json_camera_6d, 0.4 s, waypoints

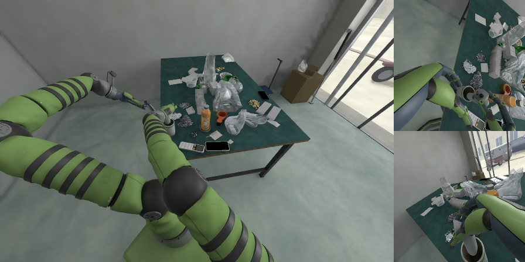R -203 -132 815, -39 -13 91, 85 -44 30, 42, tips 15 14 148, 23 71 145, 6 72 144. L -310 -145 757, 84 43 32, 31 9 -95, 77, tips 15 5 144, 23 -87 144, 6 -87 144. Camera 742, 0 -67 -74
{"right": {"position": [-0.203, -0.132, 0.815], "rotation": [-0.360, -0.889, -0.283, 0.846, -0.439, 0.303], "gripper": 0.042, "thumb": [0.015, 0.014, 0.148], "index": [0.023, 0.071, 0.145], "middle": [0.006, 0.072, 0.144]}, "left": {"position": [-0.310, -0.145, 0.757], "rotation": [0.438, -0.897, 0.054, 0.307, 0.093, -0.947], "gripper": 0.077, "thumb": [0.015, 0.005, 0.144], "index": [0.023, -0.087, 0.144], "middle": [0.006, -0.087, 0.144]}}

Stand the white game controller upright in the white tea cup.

{"right": {"position": [-0.203, -0.087, 0.864], "rotation": [-0.361, -0.888, -0.285, 0.845, -0.441, 0.303], "gripper": 0.027, "thumb": [0.017, 0.038, 0.148], "index": [0.021, 0.051, 0.139], "middle": [0.006, 0.061, 0.141]}, "left": {"position": [-0.310, -0.145, 0.758], "rotation": [0.438, -0.897, 0.054, 0.307, 0.093, -0.947], "gripper": 0.078, "thumb": [0.015, 0.006, 0.144], "index": [0.023, -0.087, 0.144], "middle": [0.006, -0.087, 0.144]}}
